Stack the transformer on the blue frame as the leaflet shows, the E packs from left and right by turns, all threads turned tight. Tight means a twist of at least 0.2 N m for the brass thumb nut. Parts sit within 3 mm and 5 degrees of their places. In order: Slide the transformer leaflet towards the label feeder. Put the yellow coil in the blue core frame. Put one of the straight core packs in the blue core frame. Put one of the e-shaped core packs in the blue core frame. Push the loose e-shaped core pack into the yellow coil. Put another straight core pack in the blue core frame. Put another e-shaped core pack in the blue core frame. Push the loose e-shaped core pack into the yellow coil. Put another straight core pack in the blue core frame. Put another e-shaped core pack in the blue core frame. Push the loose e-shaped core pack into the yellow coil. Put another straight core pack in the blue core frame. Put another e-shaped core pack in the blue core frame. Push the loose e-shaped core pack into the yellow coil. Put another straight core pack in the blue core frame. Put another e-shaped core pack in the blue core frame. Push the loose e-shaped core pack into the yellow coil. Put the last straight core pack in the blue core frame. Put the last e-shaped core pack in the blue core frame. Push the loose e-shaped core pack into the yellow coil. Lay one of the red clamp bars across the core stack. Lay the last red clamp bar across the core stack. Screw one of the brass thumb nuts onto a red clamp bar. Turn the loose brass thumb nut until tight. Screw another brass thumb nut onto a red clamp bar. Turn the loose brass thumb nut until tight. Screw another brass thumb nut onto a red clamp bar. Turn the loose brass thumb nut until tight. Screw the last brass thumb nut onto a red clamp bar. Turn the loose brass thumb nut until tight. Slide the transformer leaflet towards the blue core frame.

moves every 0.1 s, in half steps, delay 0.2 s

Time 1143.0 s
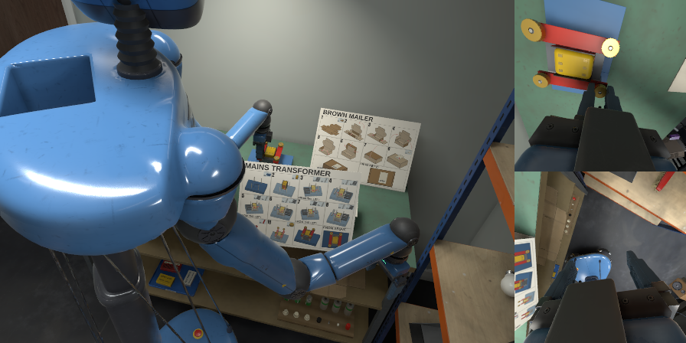C540 R599735403500600500536500407094e524692378 L511743563500600500467500406022e465695499

L500498500500610500500
L500498500500610500500
L500496500500610500511
L500496500500610500500
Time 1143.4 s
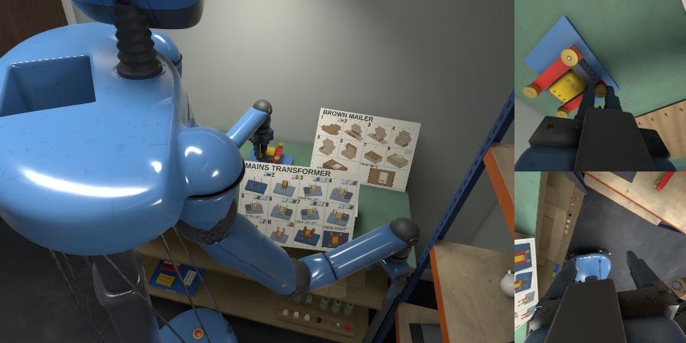C540 R599735403500600500536500407094e524692378 L511743563500600500408500462022e465695499

L500498500500594500500
L500496500500516500500
L500496500500434500500
L500500500500398500500
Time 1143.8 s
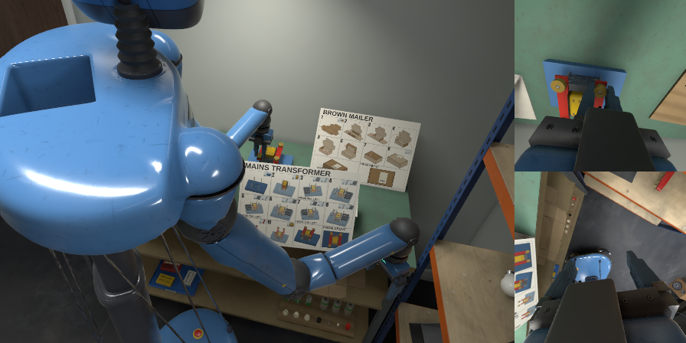C540 R599735403500600500536500407094e524692378 L512742563500600500404500529030e465695499

L500502500500392500500
L500500498500390500500
L498500498498390500500
L498500500498390500500
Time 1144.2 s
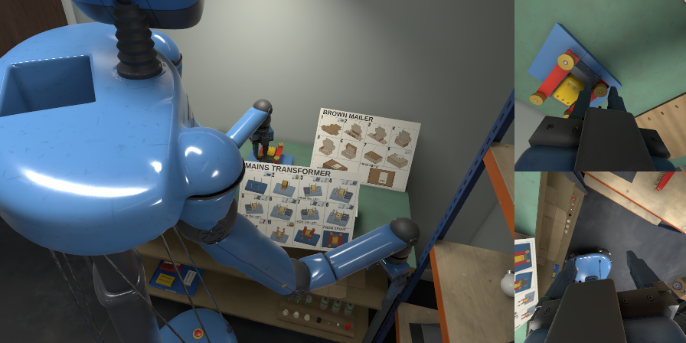C540 R599735403500600500536500407094e524692378 L512742563500600500410500456033e465695499

L500500500500390500500
L500498500500390500500
L500498500500390500500
L500500500500390500500
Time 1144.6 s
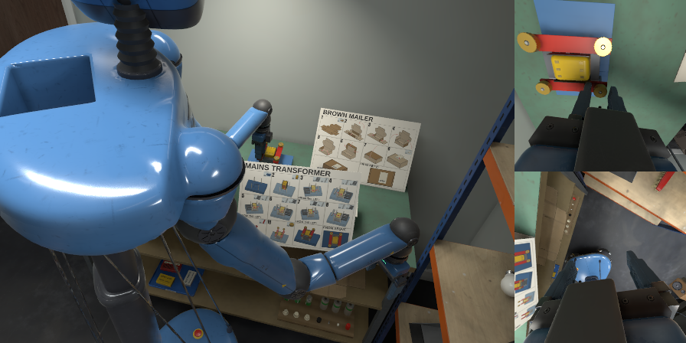C540 R599735403500600500536500407094e524692378 L512742563500600500472500404033e465695499

L500500498500390500500
L500500498500392500500
L500500500500392500500
L498500500500390500500
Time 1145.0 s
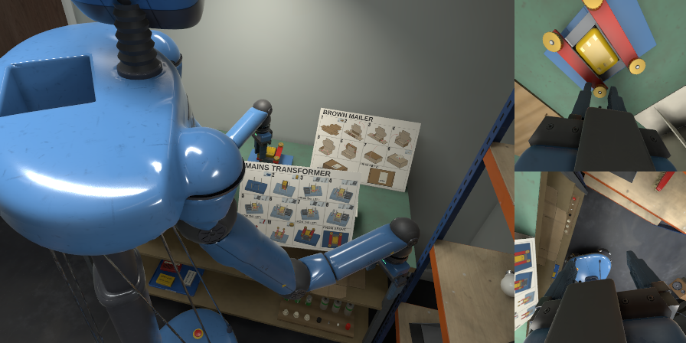C540 R599735403500600500536500407094e524692378 L512742563500600500553500415033e465695499

L498498500500390500500
L500498500500390500500
L500498500500390500500
L500500500500390500500
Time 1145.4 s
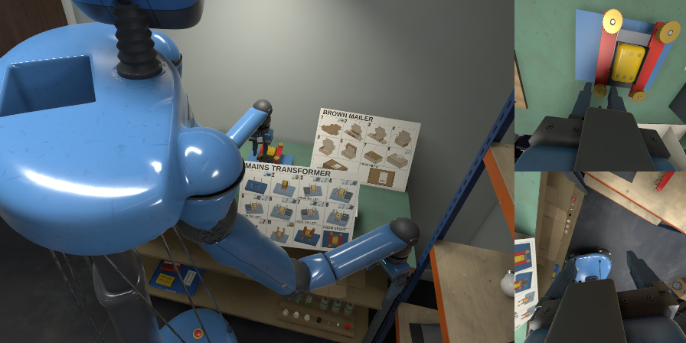C540 R599735403500600500536500407094e524692378 L511742563500600500598500482033e465695499

L500500500500392500500
L500500500500392500500
L500500500500390500500
L500498500500390500500
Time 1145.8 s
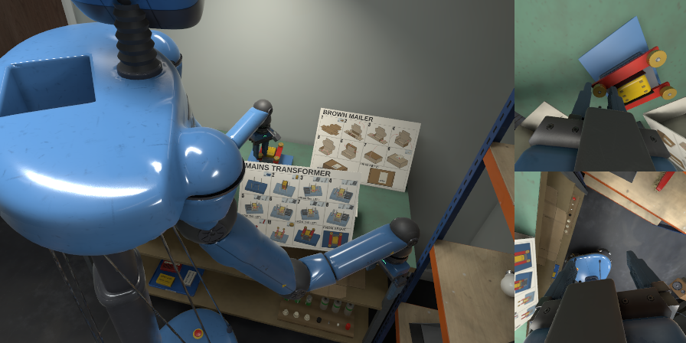C540 R599735403500600500536500407094e524692378 L512742563500600500585500552033e465695499

L500498500500390500500
L498498500500390500500
L498500500502390500467
L500500498502390500500
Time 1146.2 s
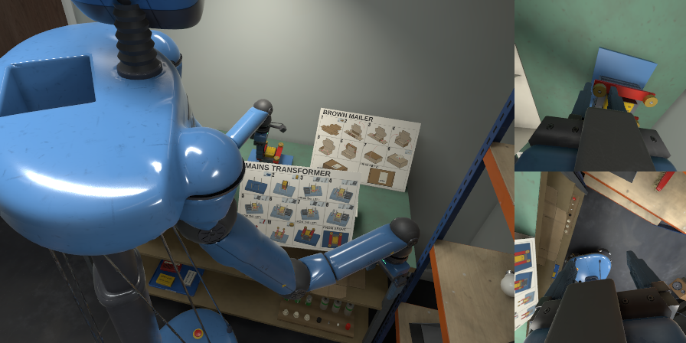C540 R599735403500600500536500407094e524692378 L512742563500600500518500598033e465694499

L500500498500398500500
L500500500500438500500
L500500500500478500500
hold
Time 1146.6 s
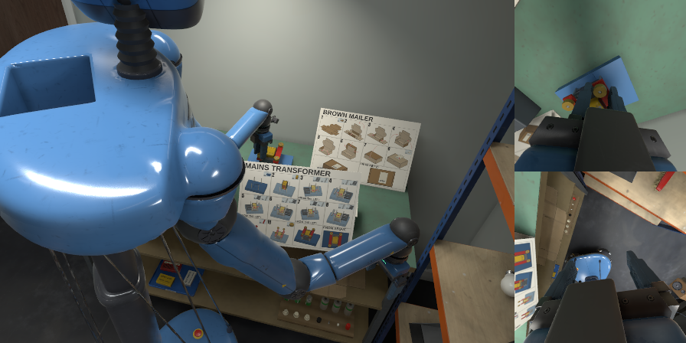C540 R599735403500600500536500407094e524692378 L511742563500600500437500577029e465695499

hold
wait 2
L500498500500548500500
L500498500500594500500
L500498500500608500500
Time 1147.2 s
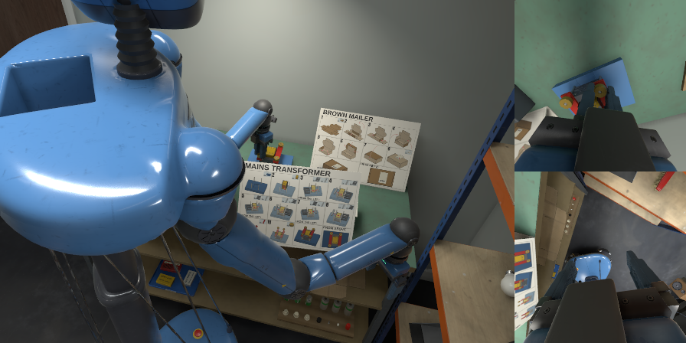C540 R599735403500600500536500407094e524692378 L512742563500600500433500575023e465695499

L500498500500610498500
L500498500500610498500
L500498500500608500500
L500498500500608500500
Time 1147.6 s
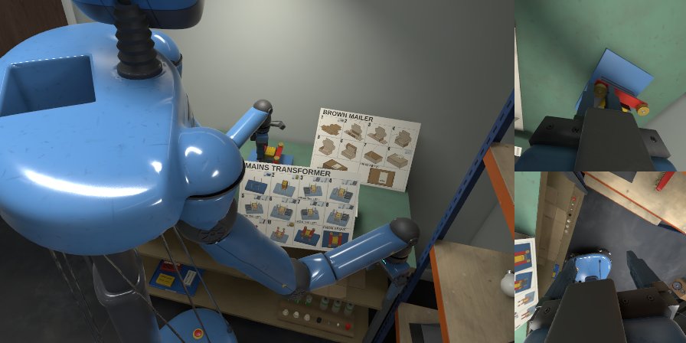C540 R599735403500600500536500407094e524692378 L512742563500600500504500600023e465695499

L500498500500610500500
L500498500500610500500
L500498500500610500500
L500498500500610500500
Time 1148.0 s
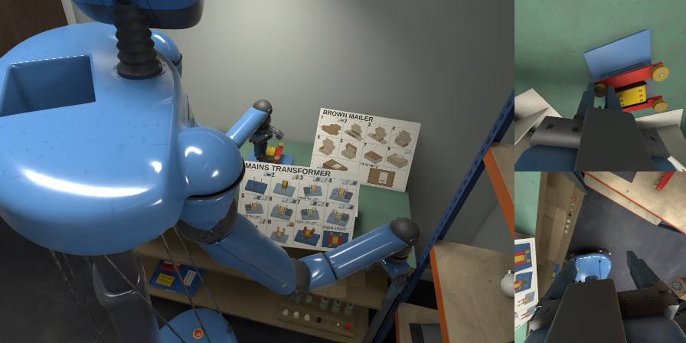C540 R599735403500600500536500407094e524692378 L512742563500600500576500565023e465695499

L500498500500610500500
L500498500500610500500
L500498500500610500500
L500498500500610500500
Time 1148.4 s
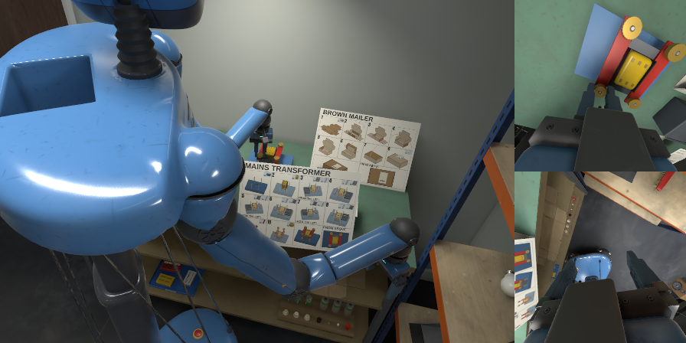C540 R599735403500600500536500407094e524692378 L511742563500600500600500497023e465695499

L500498500500610500500
L500498500500610500500
L500498500500610500500
L500498500500608500500
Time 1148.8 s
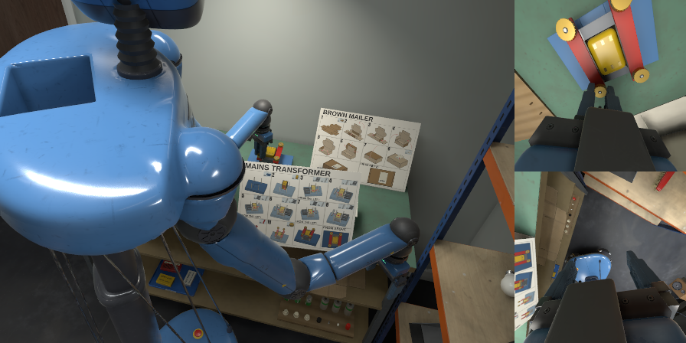C540 R599735403500600500536500407094e524692378 L511742563500600500556500417022e465695499

L500498500500608500500
L500498500500610500500
L500498500500610500500
L500498500500610500500
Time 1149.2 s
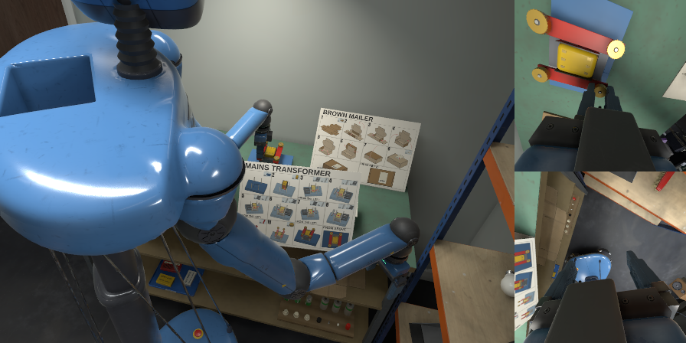C540 R599735403500600500536500407094e524692378 L511742563500600500477500403022e465695499

L500498500500610500500
L500498500500610500500
L500498500500610500511
L500498500500610500500
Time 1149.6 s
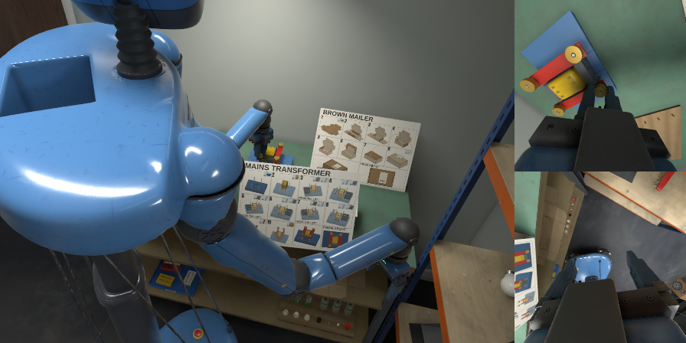C540 R599735403500600500536500407094e524692378 L511742563500600500418500443022e465695499

L500498500500594500500
L500498500500516500500
L500498500500434500500
L500500500498398500500
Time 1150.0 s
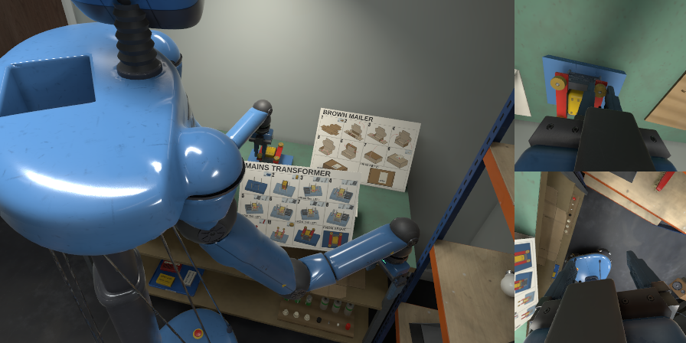C540 R599735403500600500536500407094e524692378 L512742563500600500404500529027e465695499

L500500500498390500500
L498500500500390500500
L498500498500390500500
L500498498500390500500
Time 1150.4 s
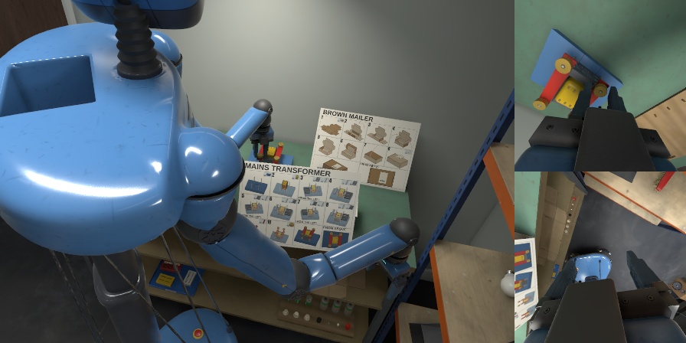C540 R599735403500600500536500407094e524692378 L512742563500600500406500466033e465694499

L500498500500392500500
L500500500500390500500
L500500500500390500500
L500500500500390500500
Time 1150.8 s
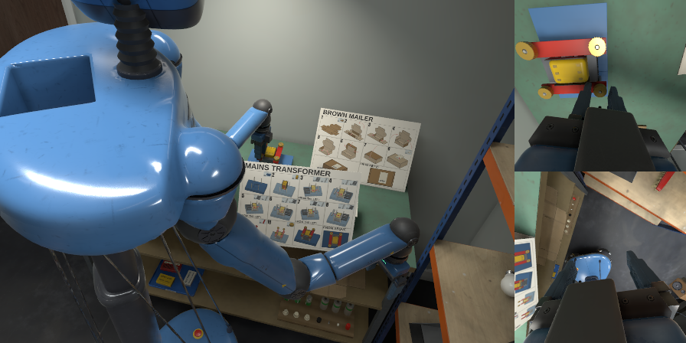C540 R599735403500600500536500407094e524692378 L512742563500600500462500407033e465695499

L500500500500392500500
L500500498500392500500
L500498498500390500500
L498498500500390500500
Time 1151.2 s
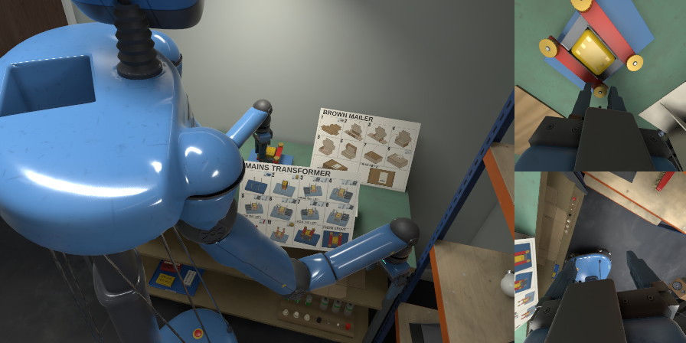C540 R599735403500600500536500407094e524692378 L512742563500600500543500410033e465695499

L498500500500390500500
L500500500500390500500
L500500500500390500500
L500498500500390500500
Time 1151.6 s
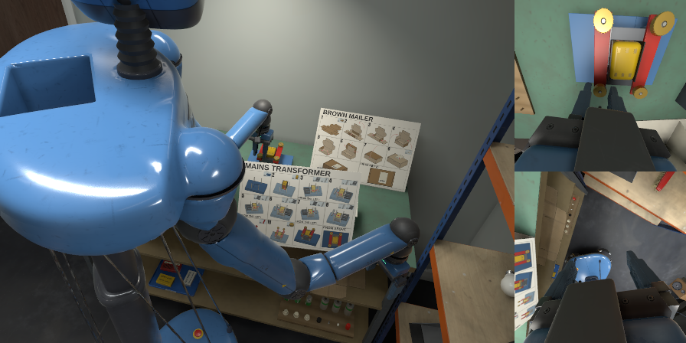C540 R599735403500600500536500407094e524692378 L511742563500600500596500472033e465695499

L500498500500390500500
L500500500500392500500
L500500500500390500500
L500498500500390498500
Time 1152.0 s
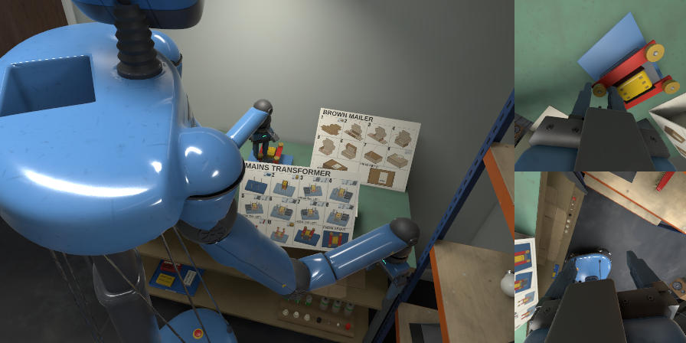C540 R599735403500600500536500407094e524692378 L512742563500600500585500553033e465695499

L498498500500390500500
L498500500500390500500
L500500500500390500467
L500500498500392500500
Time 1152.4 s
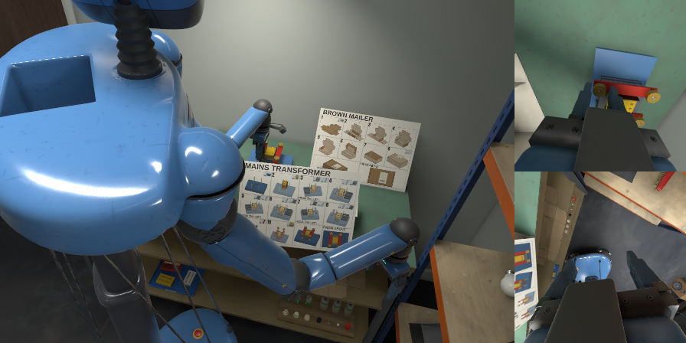C540 R599735403500600500536500407094e524692378 L511742563500600500518500598033e465694499

L500498498500398500500
L500500500500436500500
L500500500
hold
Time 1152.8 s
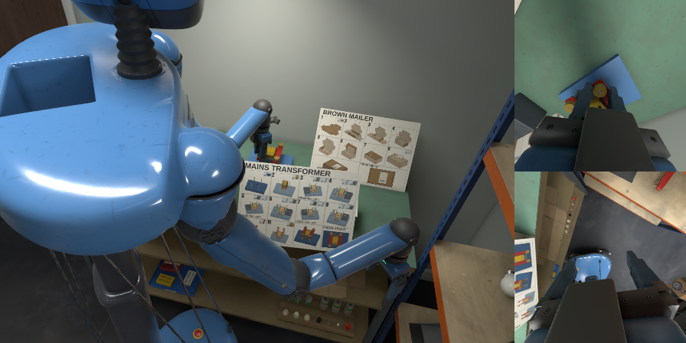C540 R599735403500600500536500407094e524692378 L511742563500600500449500586033e465695499

hold
hold
hold
L500500500500546500500
L500500500500592500500
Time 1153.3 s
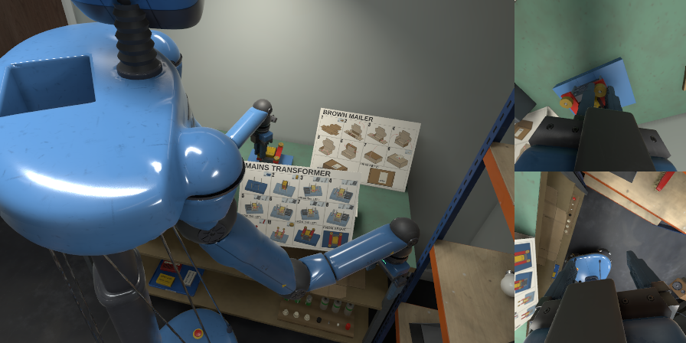C540 R599735403500600500536500407094e524692378 L512742563500600500434500575023e465695499

L500500500500608500500
L500500500500608500500
L500500500500610500500
L500500500500610500500
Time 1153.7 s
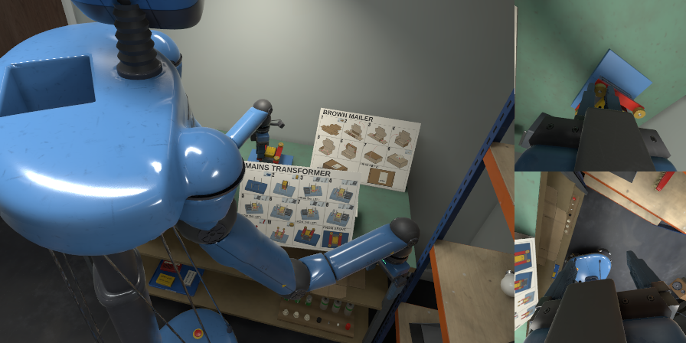C540 R599735403500600500536500407094e524692378 L512742563500600500493500600022e465694499

L500500500500610500500
L500500500500610500500
L500500500500610498500
L500500500500610498500
